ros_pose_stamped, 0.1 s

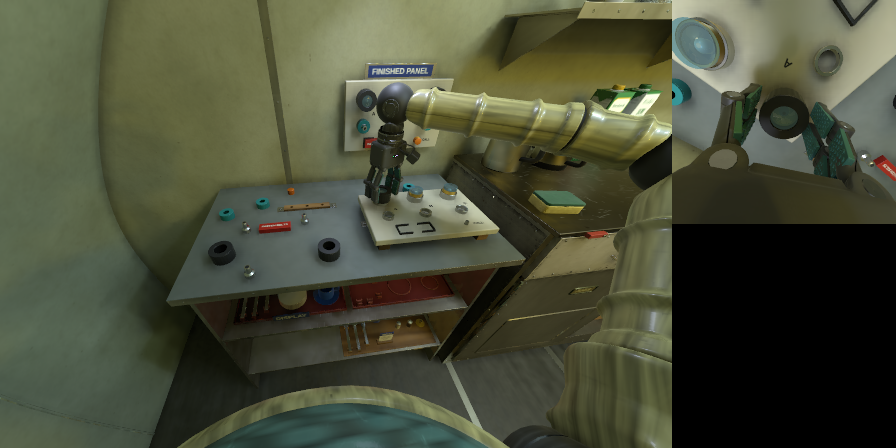R 682 -226 84, 0 0 -100, -42 91 0, 65. Base. Head -8 40. Camera 134 -13 437, 76 -11 -64, -14 -99 0
pose: {position: {x: 0.6819, y: -0.2264, z: 0.0839}, orientation: {x: 0.215, y: -0.977, z: -0.001, w: 0.001}}
gripper: {position: 0.0654}
base: {forward: 0.0000, left: 0.0000, turn_left: 0.000}
head: {pan: -0.138, tilt: 0.700}

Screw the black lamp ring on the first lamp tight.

pose: {position: {x: 0.6823, y: -0.2259, z: 0.0836}, orientation: {x: 0.345, y: -0.939, z: -0.001, w: 0.001}}
